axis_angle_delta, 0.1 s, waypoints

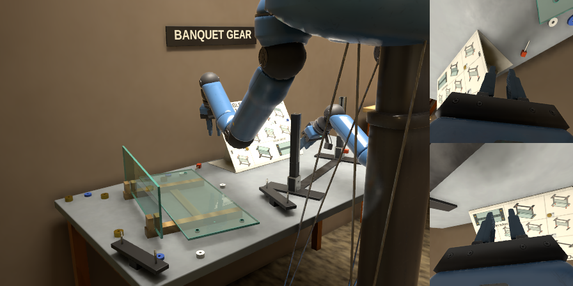R 490 -245 103, 70 2 -71, -2 100 1, 30. L 665 79 173, 21 -21 -95, 69 72 0, 26. Base. Camera -689 852 532, 84 -48 -25, -50 -87 -2

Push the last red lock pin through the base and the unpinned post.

right position: 0.1 0.0 0.0; rotation: -0.79 -0.45 0.42 0.8
left position: 1.8 2.5 -3.7; rotation: 0.79 0.58 0.18 1.1
base: 0.0 0.0 0.0
